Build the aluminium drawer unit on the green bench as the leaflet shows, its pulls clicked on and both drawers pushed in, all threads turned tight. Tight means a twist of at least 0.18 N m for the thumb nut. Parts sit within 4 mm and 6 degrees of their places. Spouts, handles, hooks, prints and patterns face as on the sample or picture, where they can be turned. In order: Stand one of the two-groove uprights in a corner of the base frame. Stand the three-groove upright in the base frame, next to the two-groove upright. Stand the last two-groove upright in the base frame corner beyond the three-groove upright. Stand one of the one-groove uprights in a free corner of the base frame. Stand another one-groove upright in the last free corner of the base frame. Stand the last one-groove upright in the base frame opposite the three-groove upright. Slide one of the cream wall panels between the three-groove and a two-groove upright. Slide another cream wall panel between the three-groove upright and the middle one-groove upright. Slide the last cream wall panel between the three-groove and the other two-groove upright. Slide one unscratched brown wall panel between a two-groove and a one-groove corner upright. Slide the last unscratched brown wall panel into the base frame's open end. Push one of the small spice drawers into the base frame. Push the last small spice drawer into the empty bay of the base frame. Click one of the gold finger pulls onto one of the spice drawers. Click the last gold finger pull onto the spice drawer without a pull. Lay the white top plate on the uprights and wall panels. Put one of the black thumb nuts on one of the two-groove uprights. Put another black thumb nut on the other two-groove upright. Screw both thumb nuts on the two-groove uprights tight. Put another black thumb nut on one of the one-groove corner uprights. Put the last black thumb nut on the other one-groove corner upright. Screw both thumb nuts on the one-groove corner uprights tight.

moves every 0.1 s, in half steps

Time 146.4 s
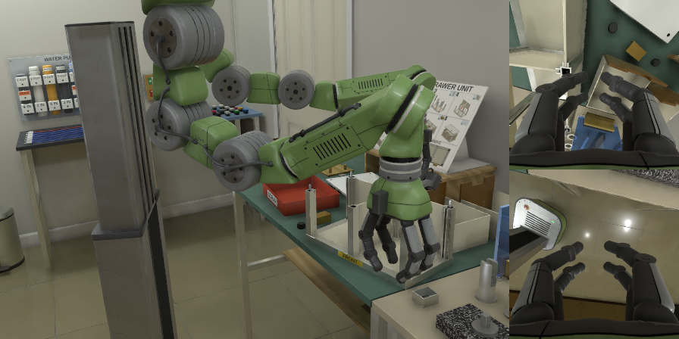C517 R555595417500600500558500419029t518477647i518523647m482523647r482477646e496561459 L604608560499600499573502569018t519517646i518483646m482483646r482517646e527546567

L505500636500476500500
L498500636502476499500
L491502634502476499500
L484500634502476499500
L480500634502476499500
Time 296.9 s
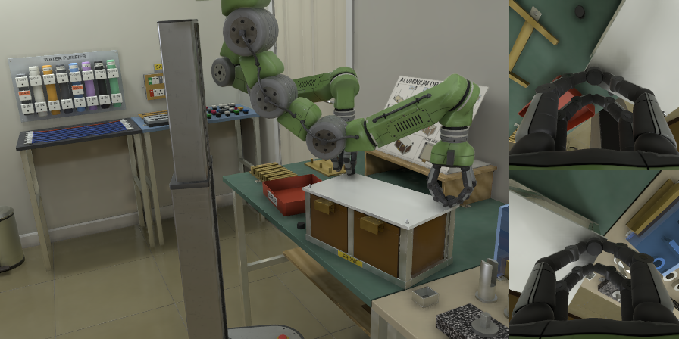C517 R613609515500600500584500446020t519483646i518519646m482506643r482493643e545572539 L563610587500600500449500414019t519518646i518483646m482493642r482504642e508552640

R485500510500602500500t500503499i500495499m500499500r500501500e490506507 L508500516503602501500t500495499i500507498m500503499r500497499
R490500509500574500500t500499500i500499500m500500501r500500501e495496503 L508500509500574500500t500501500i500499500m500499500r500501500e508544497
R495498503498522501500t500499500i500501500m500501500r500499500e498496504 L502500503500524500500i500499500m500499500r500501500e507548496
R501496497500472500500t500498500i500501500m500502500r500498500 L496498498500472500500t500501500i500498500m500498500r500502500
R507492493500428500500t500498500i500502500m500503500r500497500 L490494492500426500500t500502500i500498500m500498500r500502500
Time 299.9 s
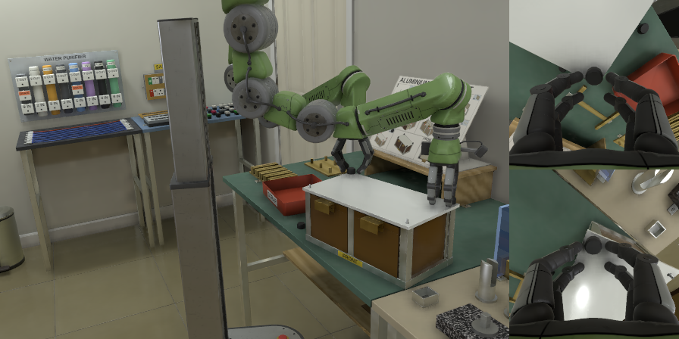C517 R611609520500600500461500408032t519476647i518524647m482524647r482476647e539562543 L569609589500600500406500535032t519524646i518476647m482476647r482524646e515573636

R495498489500404500500t500504499i500494499m500493498r500506499 L483500504500406500500t500497499i500506498m500506498r500494498
R496498491500430500500t500501500i500499500m500498500r500501500 L487500502500430500500t500499500i500501500m500502500r500499500
R499498496500460500500r500500501 L491500501500460500500t500496499i500507498m500507498r500494498
Rr500499500 Lt500500501i500499501m500498501r500501501
Li500498501
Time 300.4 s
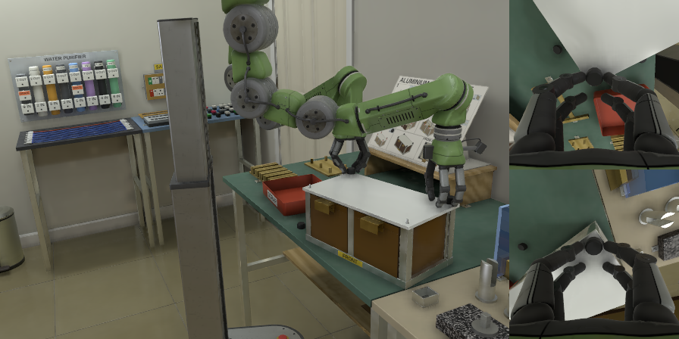C517 R611609518500600500504500400029t519477646i518522647m482521647r482478647e539560542 L567609589500600500400500492025t519521646i518480646m482480646r482520646e513575636

Rm500501500
R497498502500504500500t500502500i500498500m500497500r500502500 L499498503500504500500t500498500i500501500m500502500r500499500
R496496505499522498500t500505500i500495500m500496500r500504500 L502498503500522500500t500497499i500504499m500504499r500497499
R497496509499544498500 L505498504500544500500t500486495i500520493m500520493r500481493
R500498514500576500500t500507498i500490497m500489496r500510497 L510498500500576500500t500497500i500503500m500502500r500497500
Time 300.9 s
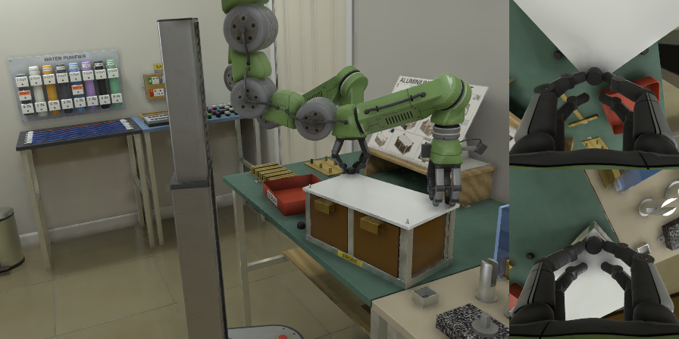C517 R611609519500600500482500402023t519481647i518520647m482518647r482482646e538561542 L568610589500600500401500513021t519518646i518482646m482489643r482512643e514574636

R504498517500600500500t500515494i500478491m500478491r500521492 L513498498500600500500t500491497i500512496m500509497r500491497
R507498517500612500500t500519491i500472486m500474487r500525488 L514498495499612498500t500481492i500527488m500518491r500483492
R510498515500616500500t500516493i500477489m500486493r500514493 L513498491499616498500t500479490i500530485m500523488r500477488
R513496513500616500500t500514495i500480492m500492497r500508497 L509498489500616500500t499483492i500525488m500512494r500488494
R514496510499616498500t500512496i500482494m500495499r500505499 L505498487500616500500t499484494i500522491m500509497r500491497
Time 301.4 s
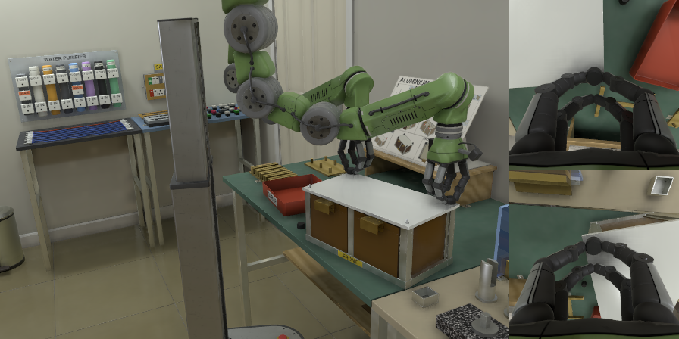C517 R614609522500600500408500462020t519482646i518518646m482505642r482493642e541564543 L572610586500600500458500591019t519517646i518482646m482495641r482506641e516570635

R515496504499616498500t500511496i500484494m500496499r500504499 L502498484500616500500t500487495i500519492m500506498r500495498
R516498502500616500500t500509497i500487496m500499500r500501500 L499498484500616500500t500489496i500517494m500504499r500496499
R515498497500616500500t500507498i500490497m500502501r500498501 L494498485500616500500t500491498i500514496m500501500r500499500
R514498495500616500500t500505499i500492498m500504502r500496502 L493498486500614500500t500493498i500511497m500499501r500501501
R512498492500616500500t500504499i500494498m500505502r500495502 L488498486500616500500t500494498i500509497m500497501r500503501
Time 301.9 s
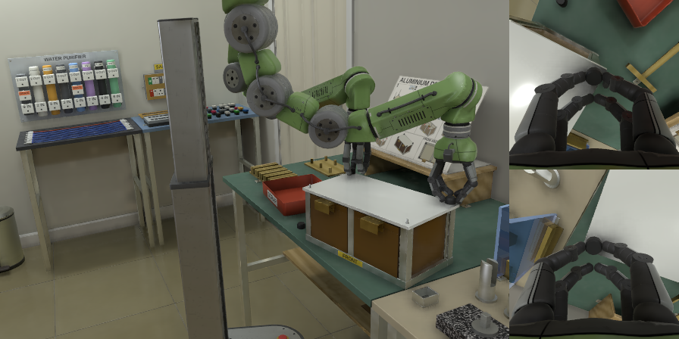C517 R618609522500600500420500560021t518481647i518518647m482508644r482490644e546566542 L572609582500600501557500582021t519518647i518481647m482493643r482508643e516565633

R509498489500616500500t500504499i500495499m500505502r500495502 L485500488500616500500t500496499i500508498m500495502r500505502
R507498486499616498500t500503499i500496499m500504501r500496501 L483500492500616500500t500497499i500506498m500495502r500505502
R503498483499616498500i500496499m500503501r500497501 L481500496500616500500t500497499i500505499m500495502r500505502
R499498484500616500500i500496499m500503501e506506494 L478500500500616500500t500497499i500504499m500496501r500504501e485456510
R496498483500616500500t500502499i500497499r500498500e508508490 L479500502500616500500t500498500i500504499r500503501
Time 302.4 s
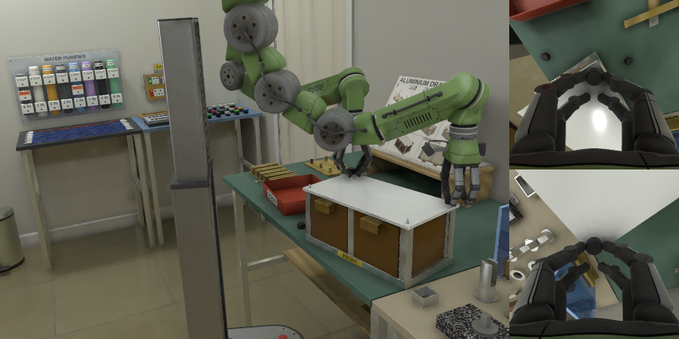C517 R620609518500600500511500599022t518481647i518520647m482513646r482485646e549568540 L567609580500600501600500493022t519519647i518481647m482487646r482514646e514560633

R492498484500616500500e502508492 L480500506500616500500m500497500r500503500
R488500486500616500500i500496499 L481500511500614500500t500498499i500503499
R487498487499616498500t500504499i500492498m500497499r500503499e501504494 L483498514500614500500r500502500e487496513
R484498491500616500500t500507498i500487496m500492497r500508498e491508497 L485500517500616500500t500497499i500504499m500501500r500500501e489508512
R481498493500616500500t500508497i500487495m500492496r500508497e490510500 L489500519500616500500t500494498i500508498m500505499r500495499e491510511
